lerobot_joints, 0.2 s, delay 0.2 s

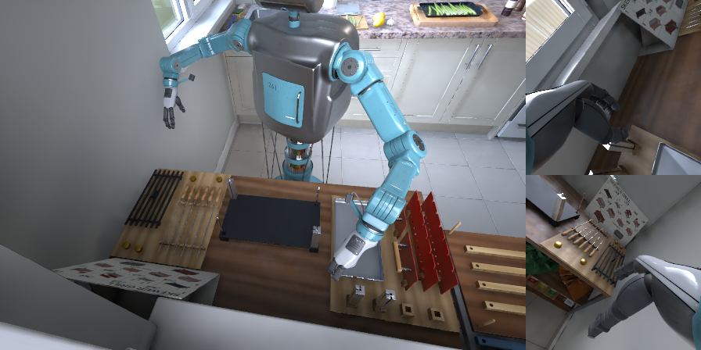R joints -21 66 27 121 75 -63 -8, 386 -403 218, 0 0 -100, 90 43 0, 96, tips 15 -12 123, 21 106 124, 4 106 125. L joints 28 54 -4 83 58 -68 -7, 524 502 196, 0 0 -100, -100 6 0, 38, tips 15 -21 125, 24 -73 126, 7 -73 126. Torso joints 349. Base. Camera 837 552 921, -46 -46 -76, -64 76 -8
{"right_j1.pos": -21.0, "right_j2.pos": 65.8, "right_j3.pos": 26.7, "right_j4.pos": 120.7, "right_j5.pos": 75.1, "right_j6.pos": -62.8, "right_j7.pos": -7.8, "right_grip.pos": 100, "right_thumb_x.pos": 15.1, "right_thumb_y.pos": -12.0, "right_thumb_z.pos": 123.1, "right_index_x.pos": 21.2, "right_index_y.pos": 105.7, "right_index_z.pos": 124.2, "right_middle_x.pos": 4.1, "right_middle_y.pos": 106.3, "right_middle_z.pos": 125.3, "left_j1.pos": 28.2, "left_j2.pos": 54.1, "left_j3.pos": -4.0, "left_j4.pos": 82.8, "left_j5.pos": 57.7, "left_j6.pos": -68.4, "left_j7.pos": -7.0, "left_grip.pos": 39, "left_thumb_x.pos": 15.3, "left_thumb_y.pos": -20.6, "left_thumb_z.pos": 124.6, "left_index_x.pos": 23.9, "left_index_y.pos": -73.1, "left_index_z.pos": 125.6, "left_middle_x.pos": 6.6, "left_middle_y.pos": -73.4, "left_middle_z.pos": 125.6, "t1.pos": 349.3, "forward.pos": 0.0, "left.pos": 0.0, "turn_left.pos": 0.0}

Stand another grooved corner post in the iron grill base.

{"right_j1.pos": -20.9, "right_j2.pos": 65.9, "right_j3.pos": 26.6, "right_j4.pos": 120.7, "right_j5.pos": 75.1, "right_j6.pos": -62.7, "right_j7.pos": -7.8, "right_grip.pos": 100, "right_thumb_x.pos": 15.0, "right_thumb_y.pos": -12.0, "right_thumb_z.pos": 123.1, "right_index_x.pos": 21.2, "right_index_y.pos": 105.6, "right_index_z.pos": 124.3, "right_middle_x.pos": 4.0, "right_middle_y.pos": 106.3, "right_middle_z.pos": 125.3, "left_j1.pos": 29.6, "left_j2.pos": 53.5, "left_j3.pos": -3.6, "left_j4.pos": 78.9, "left_j5.pos": 47.2, "left_j6.pos": -67.6, "left_j7.pos": 7.2, "left_grip.pos": 40, "left_thumb_x.pos": 15.5, "left_thumb_y.pos": -20.7, "left_thumb_z.pos": 124.6, "left_index_x.pos": 23.9, "left_index_y.pos": -74.0, "left_index_z.pos": 125.6, "left_middle_x.pos": 6.6, "left_middle_y.pos": -73.4, "left_middle_z.pos": 125.6, "t1.pos": 349.3, "forward.pos": -0.2, "left.pos": 0.2, "turn_left.pos": 0.0}
